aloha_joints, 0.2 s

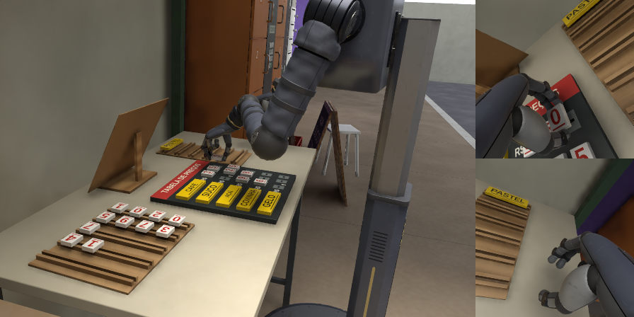R joints 26 74 -63 118 14 -38 84, 460 -299 978, 11 21 -97, 99 -9 10, 43, tips 15 18 125, 24 75 126, 6 76 125, -10 40 66, -22 39 59. L joints 17 9 -55 97 -15 -85 65, 462 15 907, 0 1 -100, -98 -19 0, 33, tips 16 -22 124, 24 -70 125, 7 -70 125, -10 -43 56, -22 -41 51. Torso joints 879. Base. Camera -164 1169 1344, 41 -86 -32, -89 -44 6
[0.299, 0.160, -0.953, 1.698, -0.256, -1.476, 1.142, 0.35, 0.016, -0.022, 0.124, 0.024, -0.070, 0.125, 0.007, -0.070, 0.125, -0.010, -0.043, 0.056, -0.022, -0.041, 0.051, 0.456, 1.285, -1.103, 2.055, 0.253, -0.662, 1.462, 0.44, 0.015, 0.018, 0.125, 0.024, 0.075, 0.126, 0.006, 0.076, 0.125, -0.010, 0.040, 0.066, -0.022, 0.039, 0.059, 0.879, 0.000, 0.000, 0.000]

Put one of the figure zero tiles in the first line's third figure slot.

[0.295, 0.157, -0.957, 1.675, -0.259, -1.441, 1.148, 0.20, 0.017, -0.034, 0.122, 0.023, -0.064, 0.124, 0.006, -0.064, 0.123, -0.010, -0.043, 0.056, -0.021, -0.041, 0.052, 0.456, 1.285, -1.103, 2.055, 0.253, -0.662, 1.462, 0.44, 0.015, 0.018, 0.125, 0.024, 0.075, 0.126, 0.006, 0.076, 0.125, -0.010, 0.040, 0.066, -0.021, 0.039, 0.060, 0.879, 0.000, 0.000, 0.000]
